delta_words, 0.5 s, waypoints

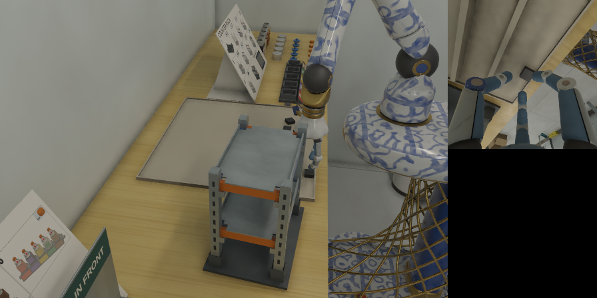R 233 687 987, -1 100 0, 98 0 -19, 39, tips 0 -28 147, 24 14 147, -24 13 147. Base. Camera 749, 0 55 84, 100 0 0

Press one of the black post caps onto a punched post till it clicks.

R right 2 down 26 away 1 tipaway 0t500500500i500500500m500500500 B500500500
